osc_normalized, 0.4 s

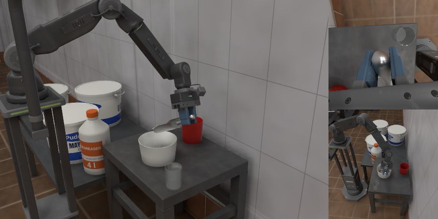R 470 -261 397, -11 -39 -91, -98 -11 17, 22. Camera -198 -1107 872, 52 77 -37, 83 -56 -3

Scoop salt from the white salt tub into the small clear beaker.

[-0.189, -0.552, 0.011, -0.098, -0.028, -0.138, 0.97]
